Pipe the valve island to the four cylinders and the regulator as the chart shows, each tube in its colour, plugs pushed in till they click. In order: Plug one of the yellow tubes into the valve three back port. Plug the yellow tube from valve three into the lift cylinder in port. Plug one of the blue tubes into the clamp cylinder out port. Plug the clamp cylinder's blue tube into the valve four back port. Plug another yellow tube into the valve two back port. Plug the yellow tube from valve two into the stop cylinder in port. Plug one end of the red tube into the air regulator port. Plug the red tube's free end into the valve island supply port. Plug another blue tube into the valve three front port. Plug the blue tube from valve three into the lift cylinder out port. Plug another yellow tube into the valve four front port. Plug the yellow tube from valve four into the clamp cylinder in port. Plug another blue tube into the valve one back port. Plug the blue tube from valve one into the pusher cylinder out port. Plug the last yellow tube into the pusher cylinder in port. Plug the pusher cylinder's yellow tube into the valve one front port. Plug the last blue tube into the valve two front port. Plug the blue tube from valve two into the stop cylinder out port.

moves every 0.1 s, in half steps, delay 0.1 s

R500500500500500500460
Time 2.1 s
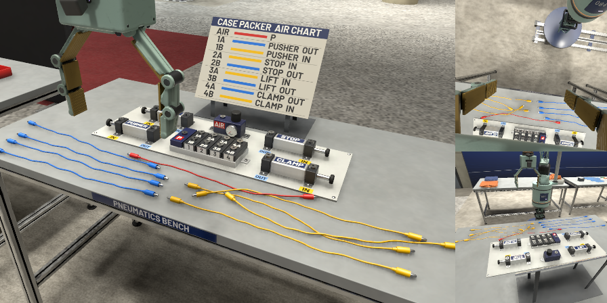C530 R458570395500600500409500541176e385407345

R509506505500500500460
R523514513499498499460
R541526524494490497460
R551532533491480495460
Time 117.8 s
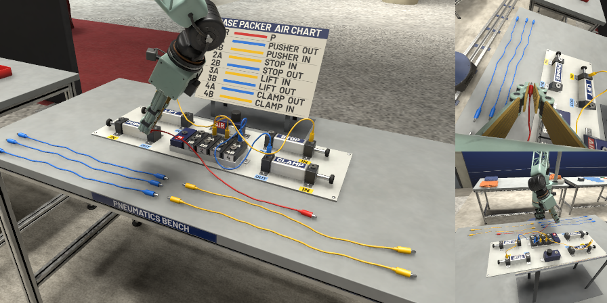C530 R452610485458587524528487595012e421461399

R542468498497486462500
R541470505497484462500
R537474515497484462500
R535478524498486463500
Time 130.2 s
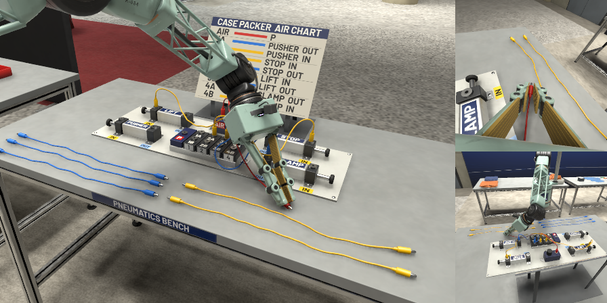C530 R540634438539570440416500445012e437512416

R485440511506502503500
R478430515514504505500
R468420523525506512500
R457420529532508516500
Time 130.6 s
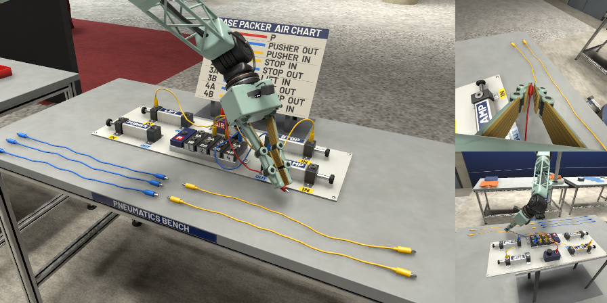C530 R535620441536576447415503447012e433496413

R450434533535508518500
R446450535538510518500
R448464536539510520500
R448472533539508520500
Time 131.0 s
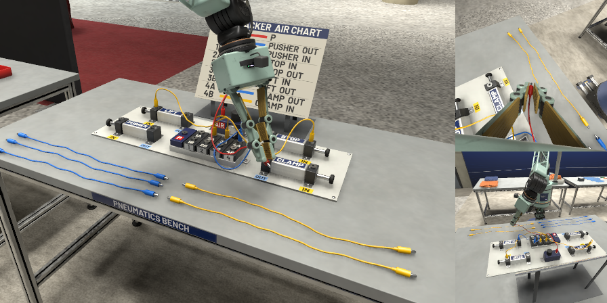C530 R524608449526591466412507453012e428475404

R449480532539508520500
R449486532539508520500
R450492533539508520500
R450494530539506520500
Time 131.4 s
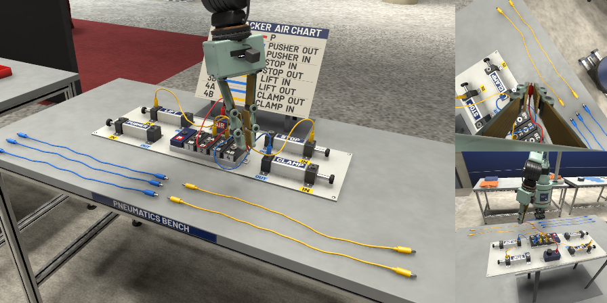C530 R513605456514598490409509460012e426462395

R452496529539506520500
R450498528539508520500
R452502529540508518500
R450504530540506518500
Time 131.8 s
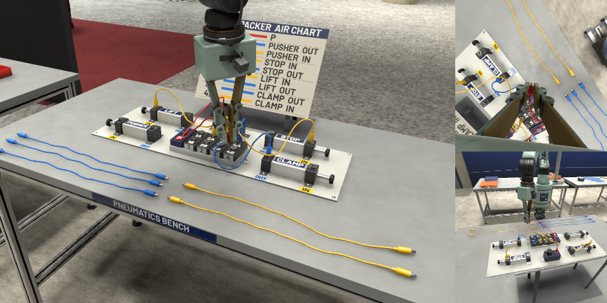C530 R502605462504599516406509467012e425453387

R450502530540506518500
R452504529538506518500
R452506529536506517500
R450508530536506517500
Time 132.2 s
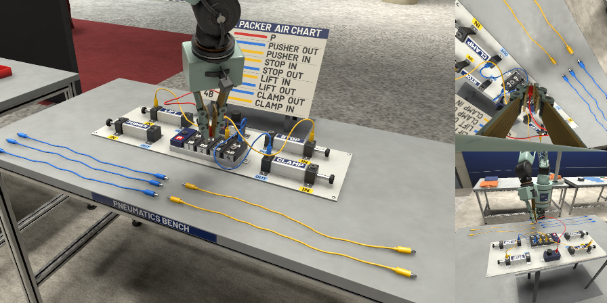C530 R491606469495591540404506474012e425450381

R451512536535504516500
R451514542535504516500
R454522553533506514500
R462528562533506514500
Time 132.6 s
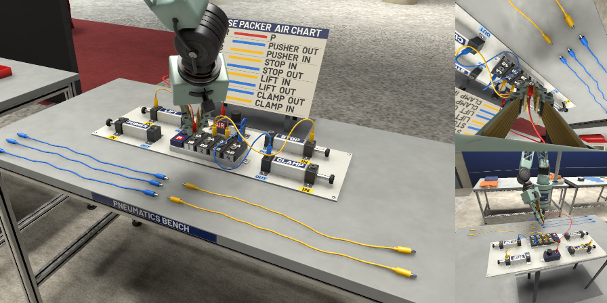C530 R480609478489579560402502479012e428452381

R470534571526504510500
R482534570
R487528561507500501500
R489522553
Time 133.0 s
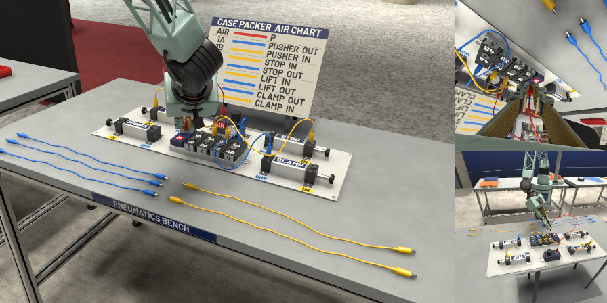C530 R475615492486571569402499481012e431461389

R492518547
R495512538
R496510531
R494508524
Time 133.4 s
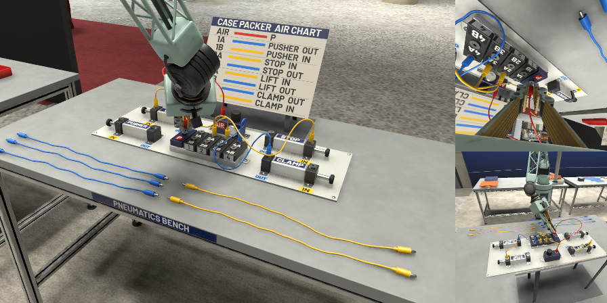C530 R473618501486571569402500481012e430466394

R496506516
hold
hold
hold
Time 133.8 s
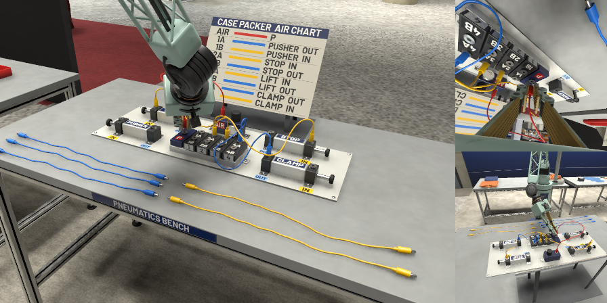C530 R473619503487571570402500481012e429467395

hold
hold
hold
hold
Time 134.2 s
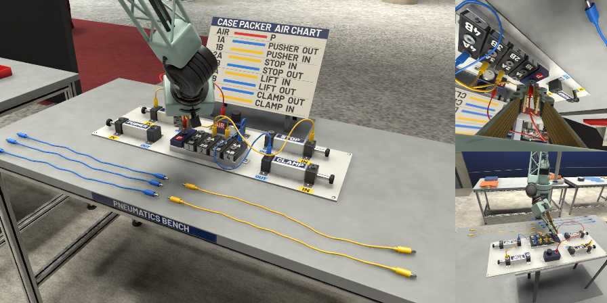C530 R473619503487571570402500481012e430467395

hold
hold
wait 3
R499502501
R499504501
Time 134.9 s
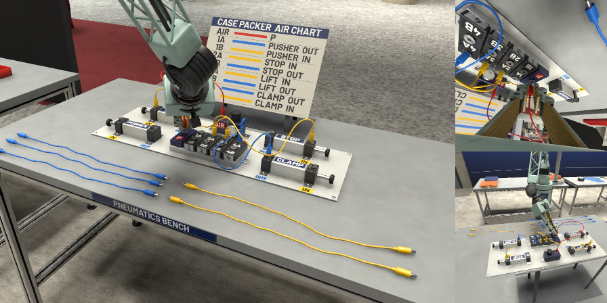C530 R473619503487571570402500481012e430467396

R500508500
R500510500
R500512500
R500512500
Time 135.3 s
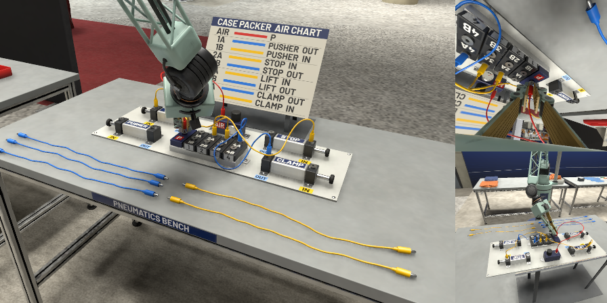C530 R473621503487571570402500481012e430468396

R501512499
R501516499
R501518499
R501518499
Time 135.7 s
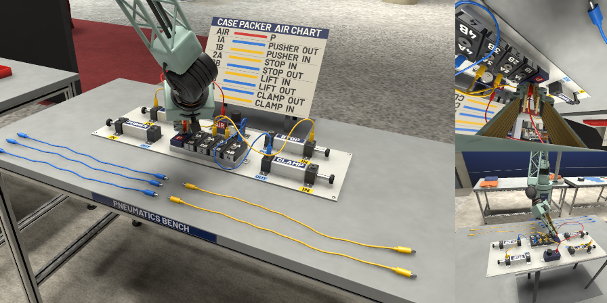C530 R473623503486570570402500481012e431469396

R500522500
R500526500
hold
R501516499
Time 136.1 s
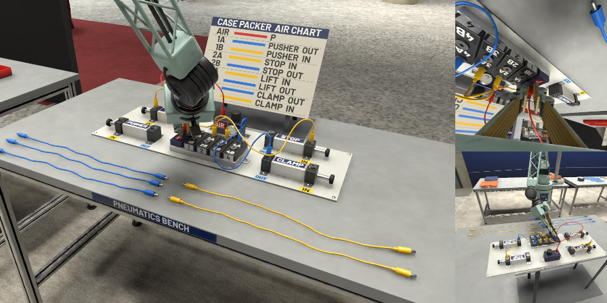C530 R473624503486569571402500481012e432471397

hold
hold
hold
hold
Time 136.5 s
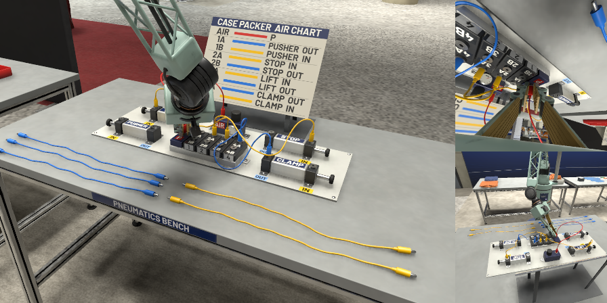C530 R473624503486569571402500481012e432471397

hold
hold
hold
hold
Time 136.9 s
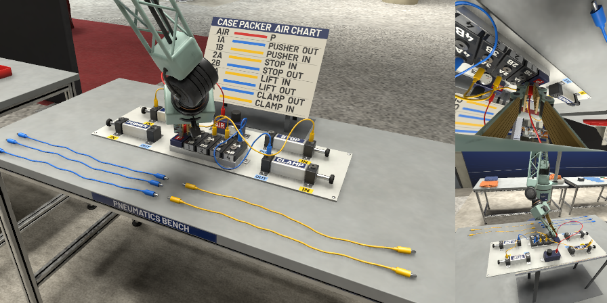C530 R473624503486569571402500481012e432471397

R500506500
R500498500
R500496500
hold
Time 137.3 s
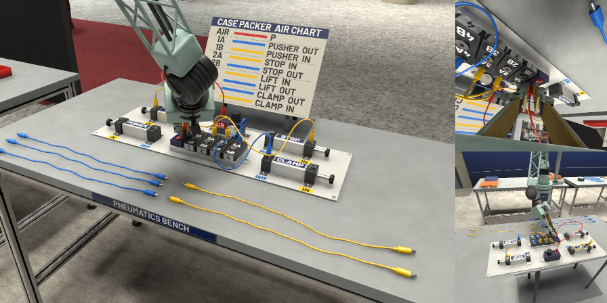C530 R473624503486571569402500481012e431470397

hold
hold
R503498500499500501510
R501500499501500499509
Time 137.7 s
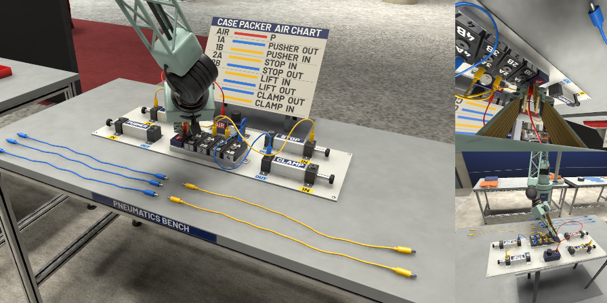C530 R473624503486571569402499481012e431470397

hold
hold
hold
hold
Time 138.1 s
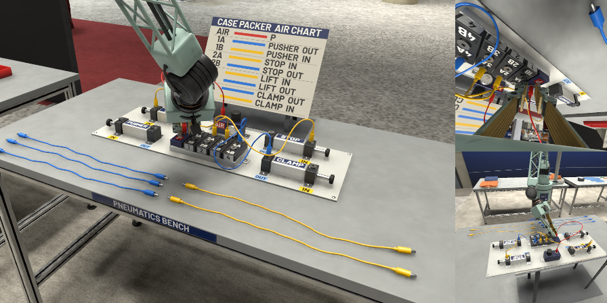C530 R473624503487571569402500481021e431470397

hold
hold
R502488489
R505474474
R508458459
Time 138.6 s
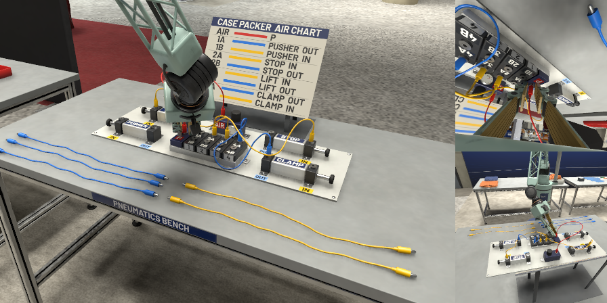C530 R473621500487571570402501481021e431467395

R508452453496498499500
R507450454486492492500
R504456460477486484500
R499464466471484481500
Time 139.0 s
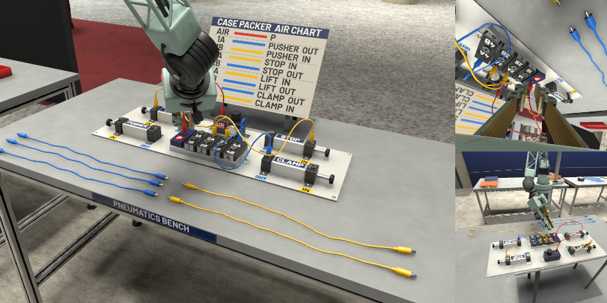C530 R475611490489576563403505476021e426456388

R493468466468484479500
R487474469469484477500
R482482472469484477500
R479490475468484479500
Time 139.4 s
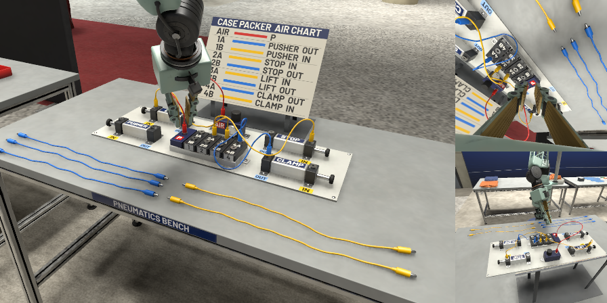C530 R473606483495589546408514463021e416446388

R475494480468484479500
R474498484468484476500
R473502488468486476500
R470504491468486476500
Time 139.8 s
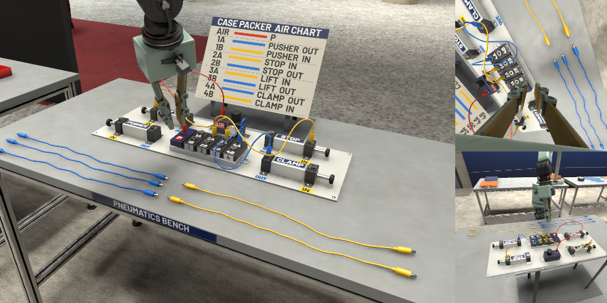C530 R467605479505596527416519449021e406442393

R470506491468484476500
R470508494469484477500
R469510496469486477500
R469512496468486476500
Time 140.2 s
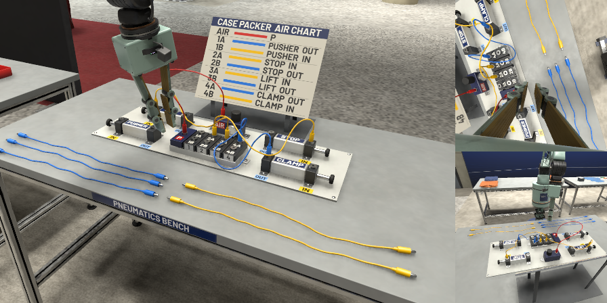C530 R461606477519598509426520436021e395442401

R469514496468484476500
R472514496469484474500
R470514494471486476500
R469518496471486476500
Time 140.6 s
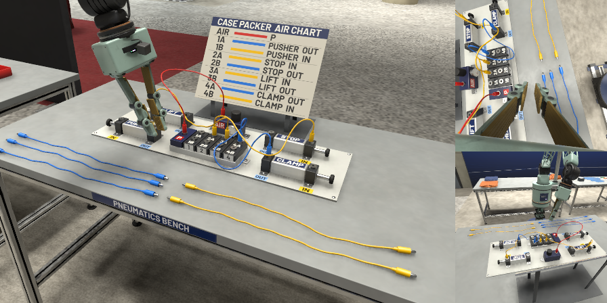C530 R454609476534594492437516424021e385445411

R470522494469484474500
R469524493469484474500
R469528493471484476500
R471534493471484476500
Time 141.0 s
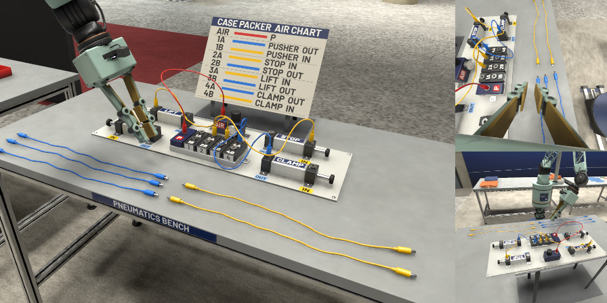C530 R448614474551584479449509414021e376453422

R474538490472486477500
R478540491478490480500
R484536491484492485500
R490532491
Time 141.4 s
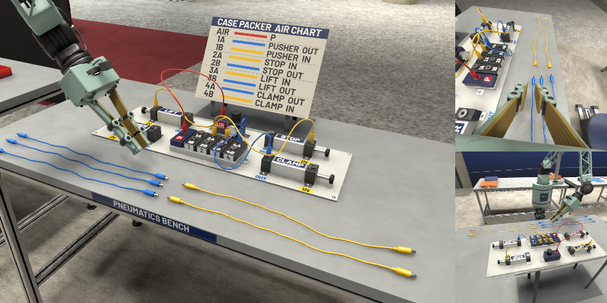C530 R443622472563572471457501410021e369464433

R494522492497498497500
R497512494499500499500
hold
hold
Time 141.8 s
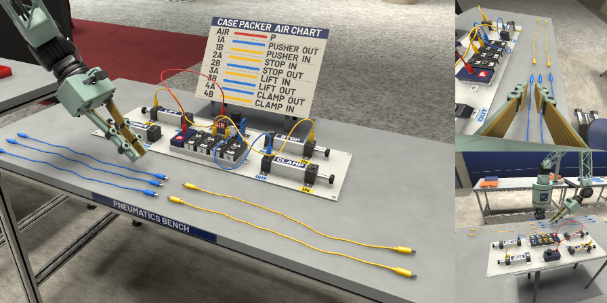C530 R442626471564570470458500409021e368467435

hold
R515508492
R530514485
R546522477
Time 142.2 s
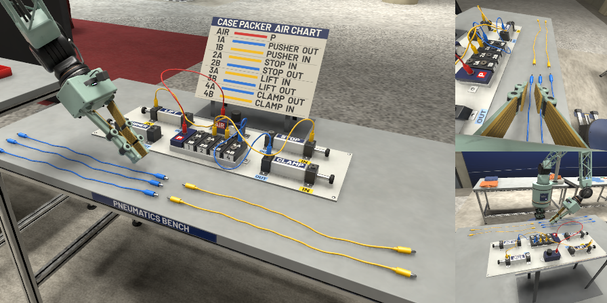C530 R446627469564570470458500409021e371467435

R549524477
R546528480
R535528483
R522524488
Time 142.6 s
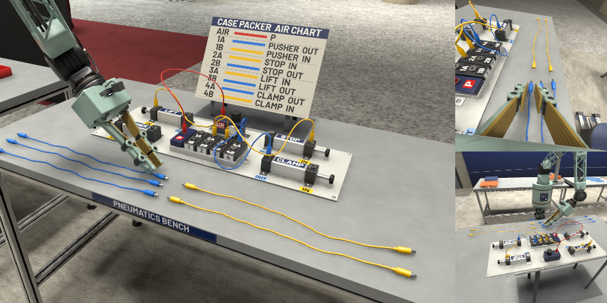C530 R455633464564571470458499409021e379471434

R514518494
R504510498
R500504500500498500500
hold
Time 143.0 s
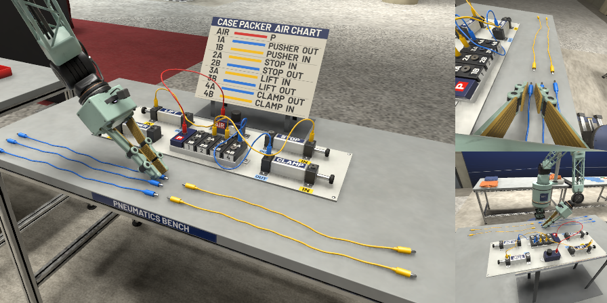C530 R457635464564571470458500409021e380473435

hold
R500500500500500500479
hold
hold
hold
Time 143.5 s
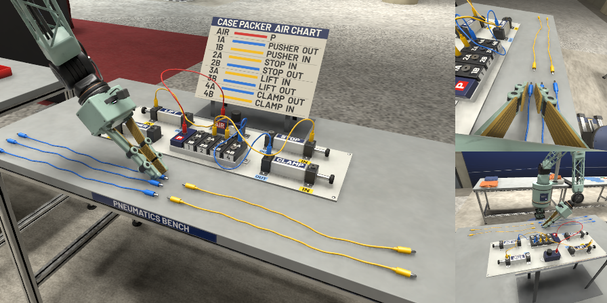C530 R457635464564571470458500409013e380473435

hold
hold
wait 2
R504482501
R510462501501500501500
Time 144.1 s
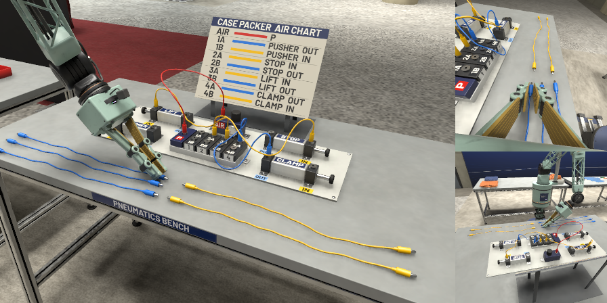C530 R457634464565570470459500409012e380472434

R517448502509506505500
R523446502517512511500
R527450500523516516500
R528456499528518520500
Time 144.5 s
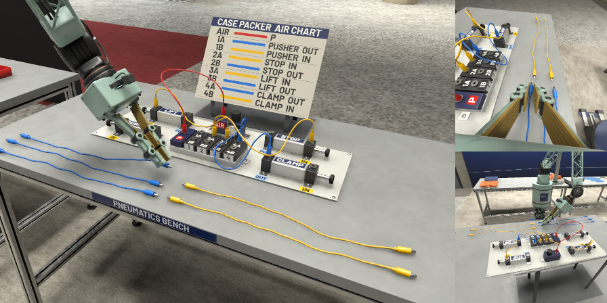C530 R461623464558577474452507413012e384461425

R531464499529518521500
R531468499531518523500
R531472499532518521500
R534474499532518521500
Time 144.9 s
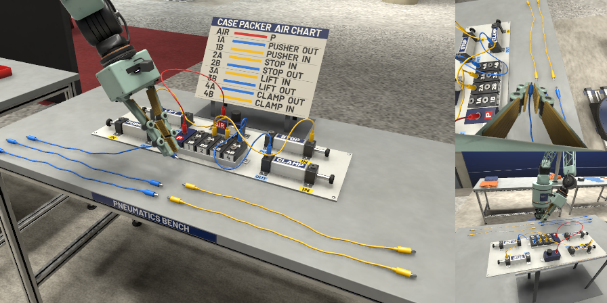C530 R468616464543589485439516423012e392450412

R535478497532518521500
R534480496532518521500
R534482496531518520500
R535484494531518520500
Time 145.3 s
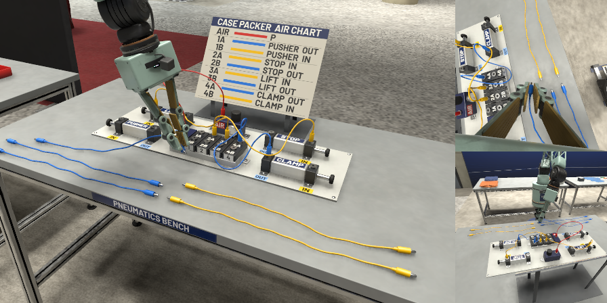C530 R475612463529596500426522437012e401444400

R535488494531516520500
R535490494531516520500
R532492494531516520500
R531494496531516520500
